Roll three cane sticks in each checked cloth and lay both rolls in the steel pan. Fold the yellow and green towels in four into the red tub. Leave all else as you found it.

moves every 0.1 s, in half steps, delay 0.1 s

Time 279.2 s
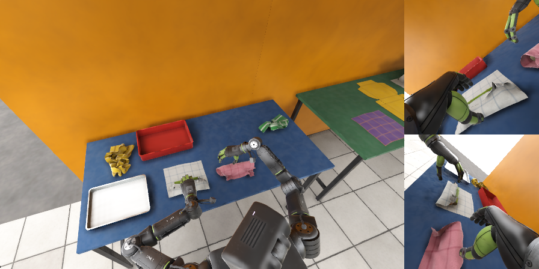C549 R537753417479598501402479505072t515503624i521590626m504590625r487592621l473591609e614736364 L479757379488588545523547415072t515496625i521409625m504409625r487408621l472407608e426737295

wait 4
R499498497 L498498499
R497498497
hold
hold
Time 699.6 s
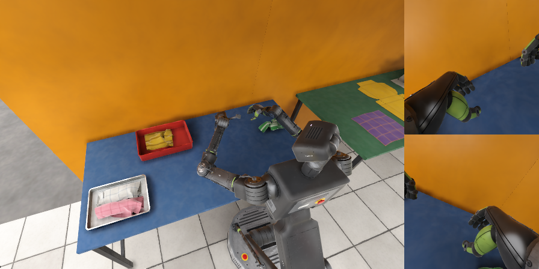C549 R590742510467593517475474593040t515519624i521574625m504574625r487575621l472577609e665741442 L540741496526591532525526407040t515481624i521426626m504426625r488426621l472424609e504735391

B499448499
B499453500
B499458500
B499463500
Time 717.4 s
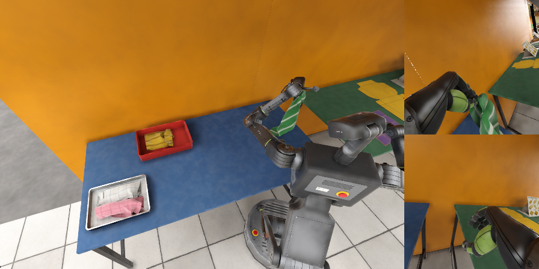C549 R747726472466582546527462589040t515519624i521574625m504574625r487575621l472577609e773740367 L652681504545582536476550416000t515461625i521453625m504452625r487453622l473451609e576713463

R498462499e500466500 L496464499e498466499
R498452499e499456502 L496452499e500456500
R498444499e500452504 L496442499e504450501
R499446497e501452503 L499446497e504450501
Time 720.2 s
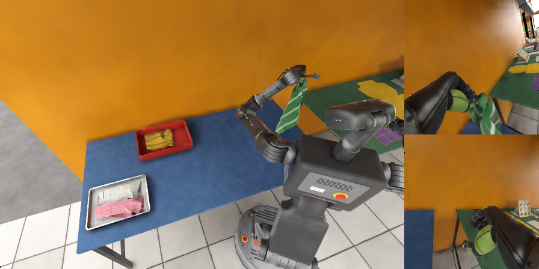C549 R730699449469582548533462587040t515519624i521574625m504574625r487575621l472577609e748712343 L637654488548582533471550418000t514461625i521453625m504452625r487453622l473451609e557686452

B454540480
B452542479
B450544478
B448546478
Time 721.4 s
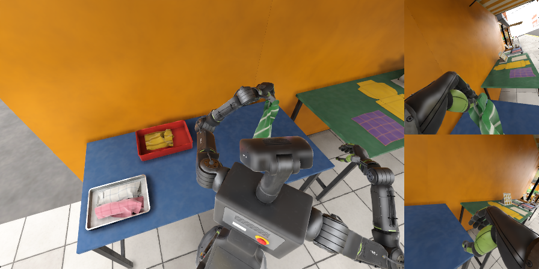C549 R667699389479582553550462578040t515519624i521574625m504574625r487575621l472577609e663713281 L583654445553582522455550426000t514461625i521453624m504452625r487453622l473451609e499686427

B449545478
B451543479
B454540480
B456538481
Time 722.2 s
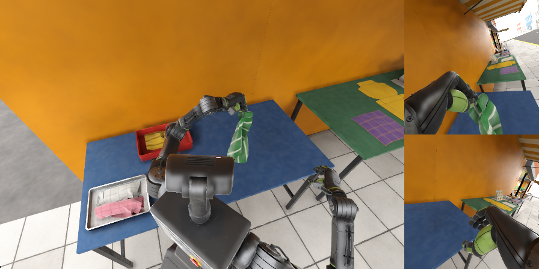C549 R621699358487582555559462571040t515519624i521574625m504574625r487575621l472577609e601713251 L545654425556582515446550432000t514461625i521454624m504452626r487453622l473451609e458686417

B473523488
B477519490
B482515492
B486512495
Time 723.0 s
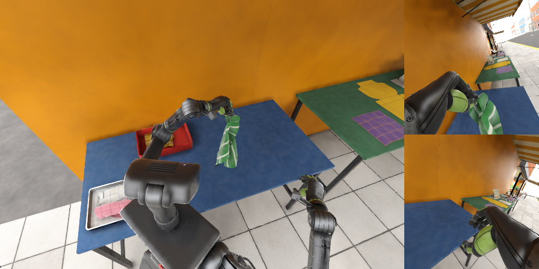C549 R604699349489582556562462568040t515519624i521574625m504574625r487575621l472577609e583713244 L532654419557582513443550434000t514461625i521454624m504452626r487453622l473451609e446686415

hold
hold
hold
hold
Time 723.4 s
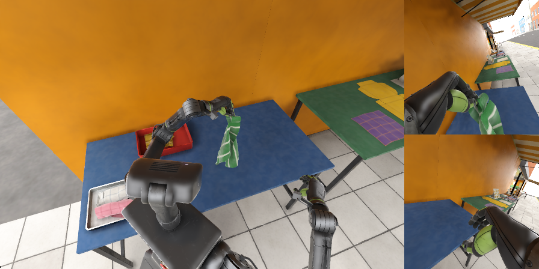C549 R605699349489582556562462568040t515519624i521574625m504574625r487575621l472577609e583712244 L533654419556582513443549434000t514461625i521454624m504452626r487453622l473451609e446686415

hold
hold
hold
hold
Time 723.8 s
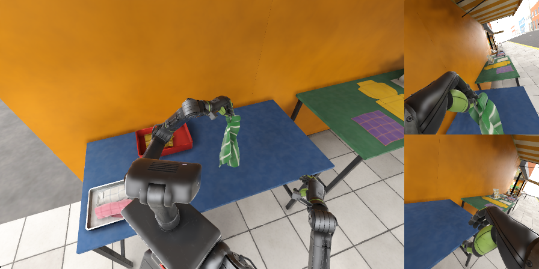C549 R605699349489582556562462568040t515519624i521574625m504574625r487575621l472577609e583712244 L532654419556582513443550434000t514461625i521454624m504452626r487453622l473451609e446686415

hold
hold
hold
hold
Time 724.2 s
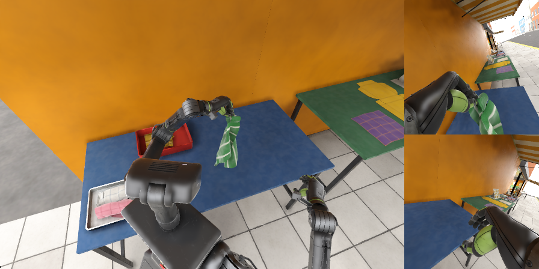C549 R605699349489582556562462568040t515519624i521574625m504574625r487575621l472577609e583712244 L532654419556582513443550434000t514461625i521454624m504452626r487453622l473451609e446686415

hold
hold
hold
hold
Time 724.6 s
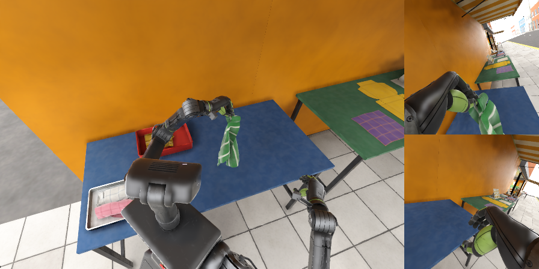C549 R605699349489582556562462568040t515519624i521574625m504574625r487575621l472577609e583712244 L532654419556582513443550434000t514461625i521454624m504452626r487453622l473451609e446686415

hold
hold
hold
hold
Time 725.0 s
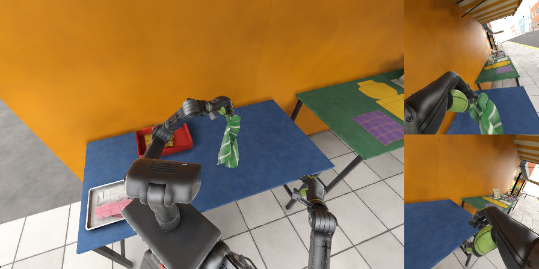C549 R605699349489582556562462568040t515519624i521574625m504574625r487575621l472577609e583712244 L532654419556582513443550434000t514461625i521454624m504452626r487453622l473451609e446686415

hold
hold
hold
hold
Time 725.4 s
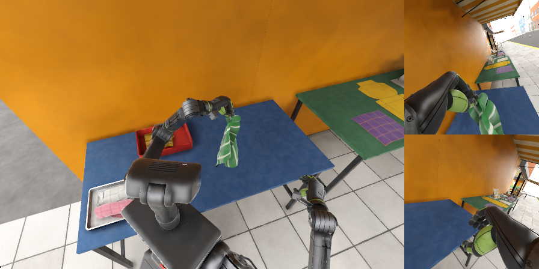C549 R605699349489582556562462568040t515519624i521574625m504574625r487575621l472577609e583712244 L532654419556582513443550434000t514461625i521454624m504452626r487453622l473451609e446686415

hold
hold
hold
hold
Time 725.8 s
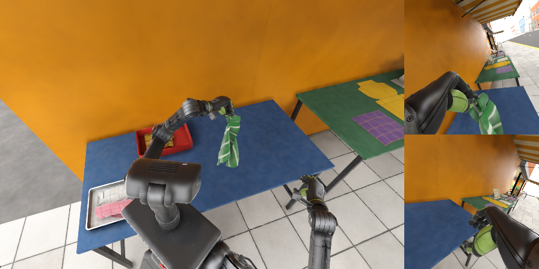C549 R605699349489582556562462568040t515519624i521574625m504574625r487575621l472577609e583712244 L532654419556582513443550434000t514461625i521454624m504452626r487453622l473451609e446686415

hold
hold
hold
hold
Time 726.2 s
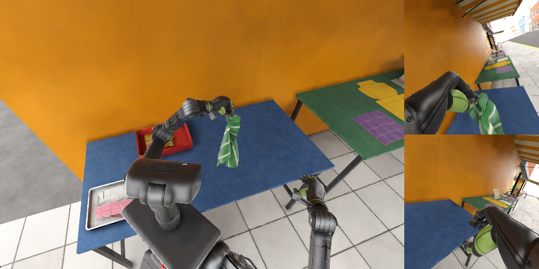C549 R605699349489582556562462568040t515519624i521574625m504574625r487575621l472577609e583712244 L532654419556582513443550434000t514461625i521454624m504452626r487453622l473451609e446686415

hold
hold
hold
R495498502501498503500t500504500i500496500m500496500r500496500l500496500 L496496499500504500500
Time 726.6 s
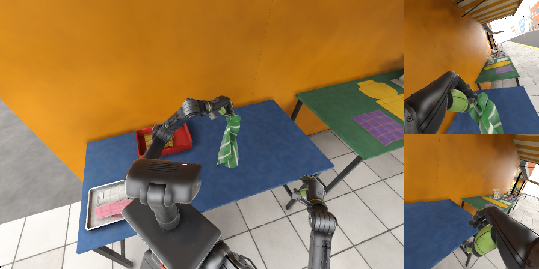C549 R605699349489582556562462568040t515519624i521574625m504574625r487575621l472577609e583712244 L532654419556582513443550434000t514461625i521454624m504452626r487453622l473451609e446686415

R494500504502496507500t500509499m500498500 L497496497497510501500
R493500508501494513500t500504500m500497500 L499496497497516501500
R491500512501490515500t501510498i500495499m500497499 L499494497496520500500
R490502513502490516500t500499500i500499500m500499500 L498494495495520502500
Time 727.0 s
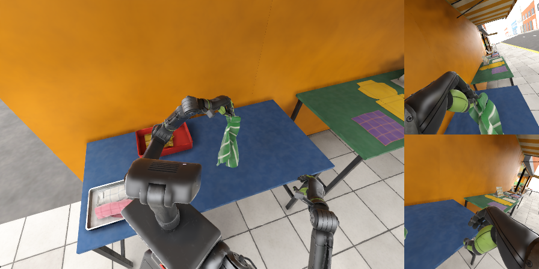C549 R604699351481581556562466570031t515525624i521570625m504571625r487571621l472573609e583713245 L533653418557582506437548439000t514461625i521454624m504452626r487453622l473451609e446686415

R490502513502490518500t500498500 L498494495495522502500
R490502513502490518500t499495501 L500492496497522501500
R490500513502490516500i500501500 L500492496497522501500
R489502511502490516500 L500494494495522502500
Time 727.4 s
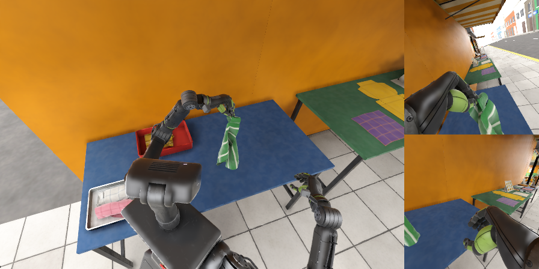C549 R602700354466577555561473575031t515524624i521569625m504570625r487571621l472573609e584713249 L533652417555583495427545449000t513461625i521454624m504452626r487453622l473451609e445686415

R489502511502490518500 L500494494495522502500
R490502513502492518500 L500494494495520502500
R490502513502492516500 L500494496495520502500
R491504512502490516500 L500494496495522502500
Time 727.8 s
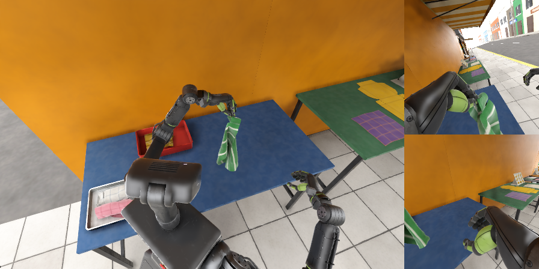C549 R600701357453571553558480579032t515524624i521570625m504570625r487571621l472573609e584715253 L533651415552584482419542459000t513461625i521454624m504451626r487453622l473451609e447685415

R491502512502490518500 L500494496497522503500
R490502513502490518500 L500494494497522501500
R489502513502490516500 L500494494496522500500
R489504513502490516500 L500494496495520502500
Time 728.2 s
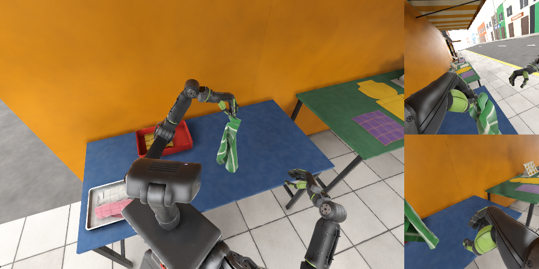C549 R597701360440563550554487583032t515524624i521570625m504570625r487571621l472573609e584716258 L534651414547584471412540473000t513460625i521454624m504451626r487453622l473451609e450684415

R490502513502490518500 L500494496497520503500
R490502513502492518500 L500494494497522503500
R489504513502492516500 L500494494495522502500
R489504511502490516500 L502494494495522502500
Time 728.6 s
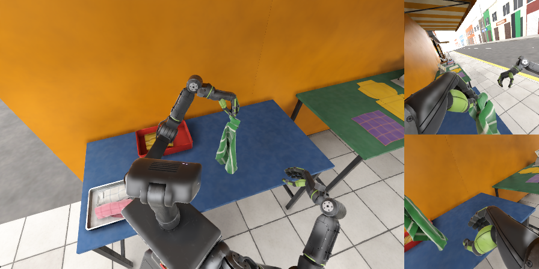C549 R595702363429553546550492586032t515524624i521570625m504570625r487571621l472573609e583718263 L534650413540583461408537486000t513460625i521454624m504451626r487453622l473451609e454682414

R490502513502490518500 L502494494495522502500
R490504513502490518500 L500494494495520502500
R489504513502490516500 L500496494497520503500
R489502511503492514500 L500494494497518501500
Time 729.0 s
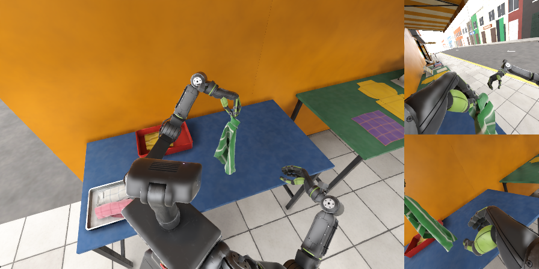C549 R593703366418541540543497590032t515524624i521570625m504570625r487571621l472573609e582719269 L535649411530582452406535501000t512460625i521454624m504451626r487453622l473451609e459678413

R492500510502494511500 L500494494497516501500
R493500506501496509500 L500496496497512501500
R494500504500496506500 L500498496497508501500
R496500500 L497498497500504500500
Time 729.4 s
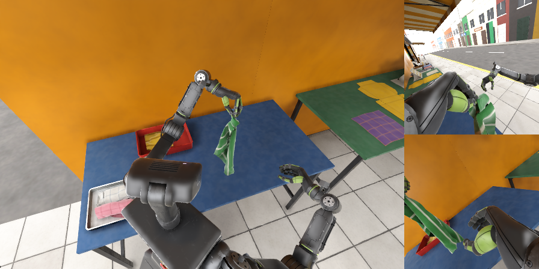C549 R592704368414535537540500592032t515524624i521570625m504570625r487571621l472573609e581720273 L535648410524581447406534509000t512460625i521455624m504451626r487453622l473451609e463676412

hold
hold
hold
L498498499
hold
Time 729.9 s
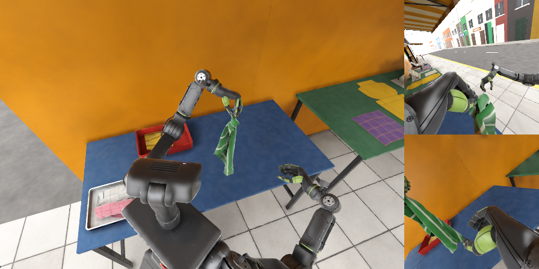C549 R592704368414535537539500592032t515524624i521570625m504570625r487571621l472573609e581720273 L535648410524582448407534510000t512460625i521455624m504451626r487453622l473451609e463676412

hold
hold
hold
hold
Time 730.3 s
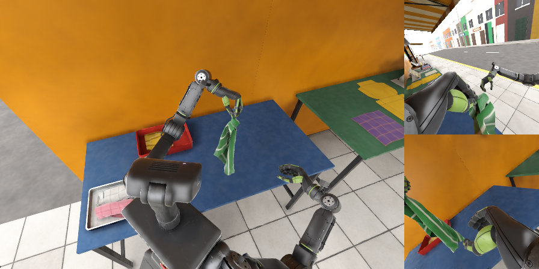C549 R592704368414535537539500592032t515524624i521570625m504570625r487571621l472573609e581720273 L535648410524582448407534510000t512460625i521455624m504451626r487453622l473451609e463675412

hold
hold
hold
hold
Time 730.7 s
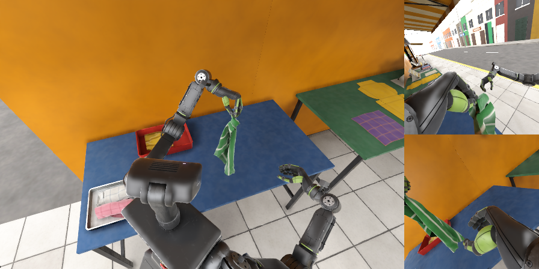C549 R592704368414535537539500592032t515524624i521570625m504570625r487571621l472573609e581720273 L535648410524582448407534510000t512460625i521455624m504451626r487453622l473451609e463675412

hold
hold
hold
L496498499501496496500
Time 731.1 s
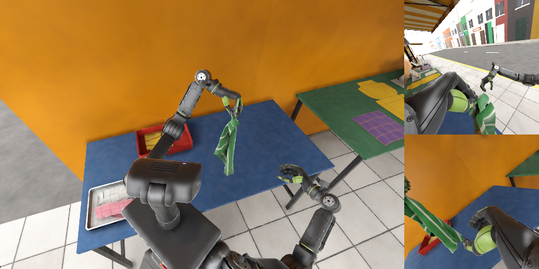C549 R592704368414535537539500592032t515524624i521570625m504570625r487571621l472573609e581720273 L535648410524582448407534510000t512460625i521455624m504451626r487453622l473451609e463676412

L494498498504492491500
L494498500507488483500
L494496500508486480500
L494498500509484478500
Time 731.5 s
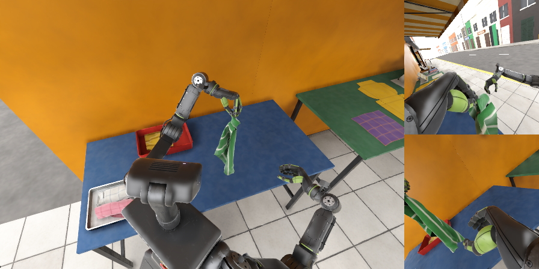C549 R592704368414535537539500592032t515524624i521570625m504570625r487571621l472573609e581720273 L535648411535581453409542505000t512460625i521455624m504451626r487453622l473451609e460679413

L494498500511482478500
L494500498510482480500
L496498499508484480500
L496500499509484478500
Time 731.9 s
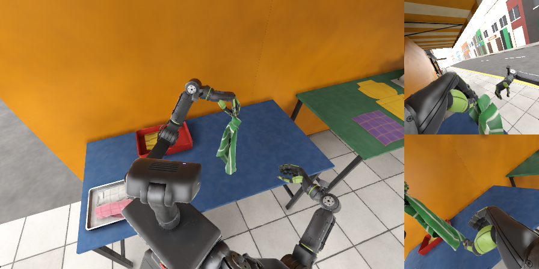C549 R592704368414535537539500592032t515524624i521570625m504570625r487571621l472573609e581720273 L535648411553577464417555497000t512460625i521455624m504451626r487453622l473451609e454687413

L494500500511482478500
L494500500511482478500
L494500498509484478500
L496500499508484480500
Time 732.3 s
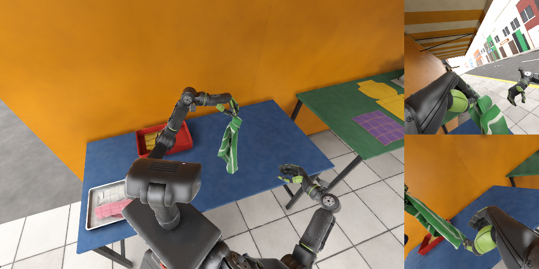C549 R592704368414535537539500592032t515524624i521570625m504570625r487571621l472573609e581720273 L535648412569569478428568491000t512461625i521455624m504451626r487453622l473451609e450696412

L496500499508484480500
L496498499511482478500
L497500497511482478500
L497500497509484478500
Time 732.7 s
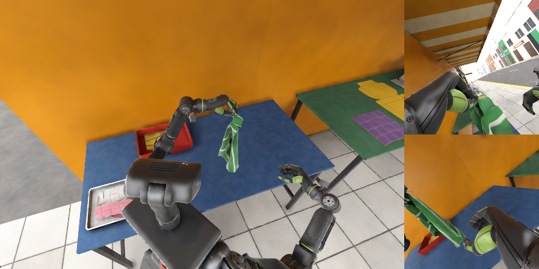C549 R592704368414535537539500592032t515524624i521570625m504570625r487571621l472573609e581720273 L535648413581559493441580488000t512461625i521455624m504451626r487453622l473451609e446704409

L496500499509484478500
L496500499511482478500
L497500497510482480500
L499500497508482480500
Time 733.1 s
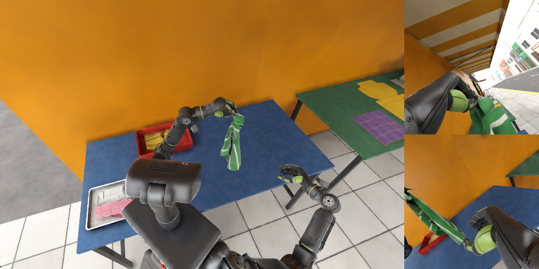C549 R592704368414535537539500592032t515524624i521570625m504570625r487571621l472573609e581720273 L535648414589544510458590487000t512461625i521455624m504451626r487453622l473451609e446715403

L499500497509484478500
L498502499511484478500
L498502499511482478500
L497500497511482478500
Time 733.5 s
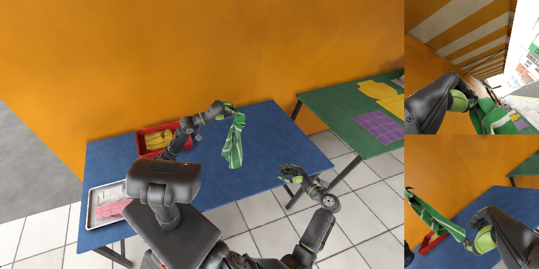C549 R592704368414535537539500592032t515524624i521570625m504570625r487571621l472573609e581719273 L536649414593528524474596489000t512461625i521455624m504451626r487453622l473451609e449725395

L498500499508482480500
L498500499507484481500
L498500499508486484500
L498500499507490488500
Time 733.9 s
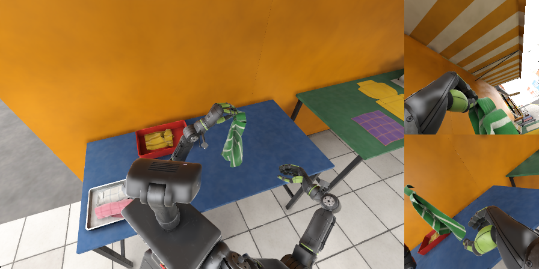C549 R592704367414535537539500592032t515524624i521570625m504570625r487571621l472573609e581719273 L536649415592515536487599493000t512461625i521455624m504451626r487453622l473451609e453731387

L498500499503494493500e501510486
L496500499501496496500
hold
hold
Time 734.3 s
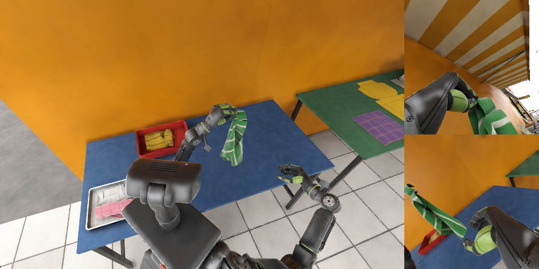C549 R592704367414535537539500592032t515524624i521570625m504570625r487571621l472573609e581719273 L536649415591509540492600495000t512461625i521455624m504451626r487453622l473451609e454734383

hold
hold
hold
hold
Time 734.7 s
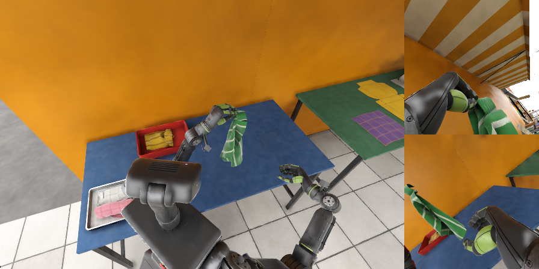C549 R592704367414535537539500592032t515524624i521570625m504570625r487571621l472573609e581719273 L536649415591509540492600495000t512461625i521455624m504451626r487453622l473451609e454734383

hold
hold
hold
hold
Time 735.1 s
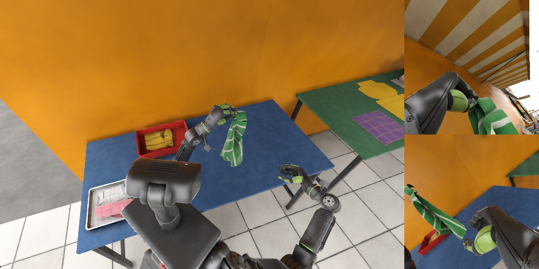C549 R592704367414535537539500592032t515524624i521570625m504570625r487571621l472573609e581719273 L536649415591509540492600495000t512461625i521455624m504451626r487453622l473451609e454734383

hold
hold
hold
hold
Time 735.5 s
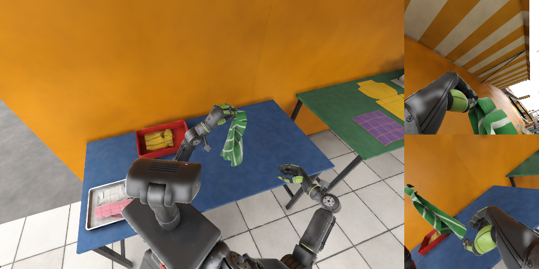C549 R592704367414535537539500592032t515524624i521570625m504570625r487571621l472573609e581719273 L536649415591509540492600495000t512461625i521455624m504451626r487453622l473451609e454734383

hold
hold
hold
hold
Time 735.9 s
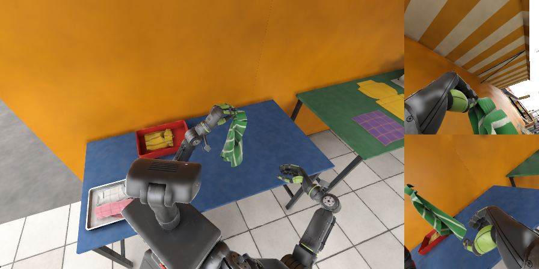C549 R592704367414535537539500592032t515524624i521570625m504570625r487571621l472573609e581719273 L536649415591509540492600495000t512461625i521455624m504451626r487453622l473451609e454734383

hold
R496498500t500501500m500499500r500499500l500499500
R490496503500504500500t500503500i500499500r500497500l500497500 L498498499501500496500
R483494506502508501500t501512498i500494499m500497499 L498498499504500495500
R474492511502512501500t500504500i500498500m500499500 L496500499505500491500
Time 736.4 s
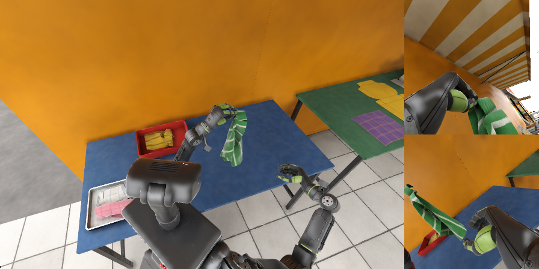C549 R591703368414534539541500591029t515525624i521569625m504570625r487569621l472571609e581720273 L536649415591508540494600495000t512461625i521455624m504451626r487453622l473451609e454734383

R466488515499514502500t501513497i500493499m500496499 L496500499506500490500
R463488518499516502500t499500500i500500501m500499500 L496500499507500488500
R463488518500516500500t500495501i500501500 L496498499509500488500
R463488518502516501500i500503501 L498500499509500488500
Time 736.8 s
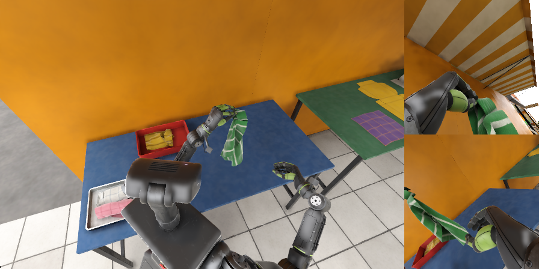C549 R584702372419534548551500586016t515534623i521565625m504567625r488568621l472570609e579723270 L536649415591499541501600500000t512461625i521455624m504451626r487453622l473451609e453736381

R466488517502516501500 L498500499506500490500
R463490518500516500500 L498500499506502490500
R463488518499516502500 L498500499509502488500
R463488518501516503500 L496500499509500488500
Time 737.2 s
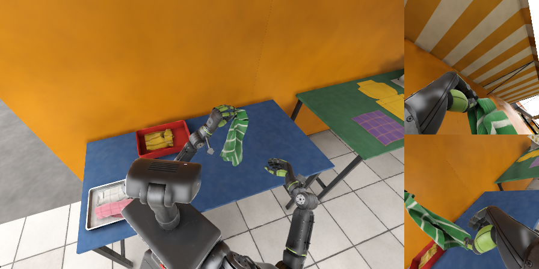C549 R577700377425533558561500579025t515527624i521567626m504567625r488568621l472570609e577726269 L536649415591489540509599506000t512461625i521455624m504451626r487453622l473451609e451737381

R463488518502516501500 L496500499507500488500
R463488518500516500500 L498500499506500490500
R464488516500516500500 L498500499506500490500
R461488517502514501500 L498500499509500488500
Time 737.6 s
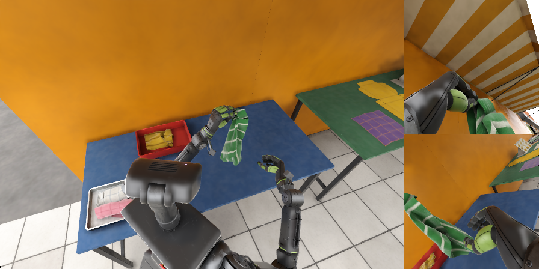C549 R569697382434532568571500570025t515527624i521567626m504567625r488568621l472570609e573729272 L536649415590478539518598512000t512461625i521455624m504451626r487453622l473451609e449737381

R463490518502514501500 L499500497509500488500
R463490518499516502500 L498500499507500488500
R464488516499516502500 L498500499506500490500
R469490514500514500500 L499500497505500491500
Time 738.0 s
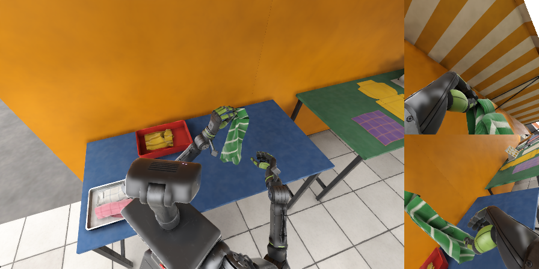C549 R561695386442531575579500561025t515527624i521567626m504567625r488568621l472570609e567733278 L536649415587469538527595517000t512461625i521455624m504451626r487453622l473451609e448737381

R472492513500512500500 L499498497505500491500
R479492509500510500500 L499498497505500493500
R485494505502506501500 L499498497504500495500
hold
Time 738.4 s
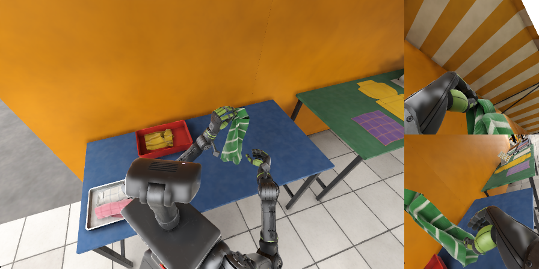C549 R558694388447531579583500556025t515527624i521567626m504567625r488568621l472570609e564734283 L536649415586464537531593520000t512461625i521455624m504451626r487453622l473451609e449737381

R496496499500500500500
hold
hold
hold
